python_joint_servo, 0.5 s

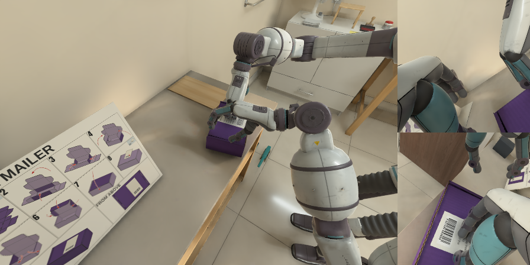R joints 84 40 -56 109 78 -81 -21, 657 -74 896, -3 -15 -99, 19 97 -15, 24, tips 22 35 153, 30 80 155, 6 80 154. L joints 49 24 -32 135 -12 -83 32, 675 102 954, 54 11 -84, -84 9 -53, 62, tips 21 -17 153, 30 -99 155, 6 -100 154. Torso joints 416. Base. Camera 640 544 1416, 18 -65 -74, -96 -29 2
right.servo_j([1.471, 0.702, -0.970, 1.900, 1.361, -1.410, -0.365])
right.gripper.move(0.024)
right.move_thumb(0.022, 0.035, 0.153)
right.move_index(0.030, 0.080, 0.155)
right.move_middle(0.006, 0.080, 0.154)
left.servo_j([0.847, 0.424, -0.561, 2.358, -0.210, -1.451, 0.560])
left.gripper.move(0.062)
left.move_thumb(0.021, -0.017, 0.153)
left.move_index(0.030, -0.099, 0.155)
left.move_middle(0.006, -0.100, 0.154)
torso.move(0.416)
base.move(0.000, 0.000, 0.000)

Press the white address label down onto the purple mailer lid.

right.servo_j([1.450, 0.736, -0.972, 1.992, 1.348, -1.410, -0.308])
right.gripper.move(0.025)
right.move_index(0.030, 0.081, 0.154)
left.servo_j([0.851, 0.432, -0.568, 2.354, -0.207, -1.450, 0.570])
torso.move(0.417)
